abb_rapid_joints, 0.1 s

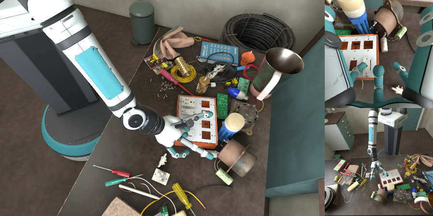R joints -28 66 82 114 26 9, 667 436 93, 36 64 -68, 18 -76 -62, 106, tips 0 -118 127, 111 -37 129, 25 35 147, 12 -17 93, -43 -12 146. Torso joints 773. Camera 821 240 723, -43 23 -87, 43 90 2
MoveAbsJ [-27.9,65.9,82.5,113.6,25.8,8.6], vmax, fine, tool0;
g_MoveTo 105.6;
Set_thumb [0.0,-118.4,127.2];
Set_index [111.3,-36.6,129.4];
Set_middle [25.2,34.6,146.7];
Set_ring [12.0,-17.4,93.4];
Set_little [-42.7,-12.0,146.5];
Set_torso [773.5];

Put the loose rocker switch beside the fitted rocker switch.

MoveAbsJ [-28.0,63.5,81.3,92.2,21.9,31.5], vmax, fine, tool0;
g_MoveTo 105.8;
Set_thumb [0.0,-118.5,127.0];
Set_index [111.5,-36.7,129.1];
Set_middle [25.0,34.5,146.6];
Set_ring [12.0,-17.4,93.2];
Set_little [-41.7,-13.0,146.5];
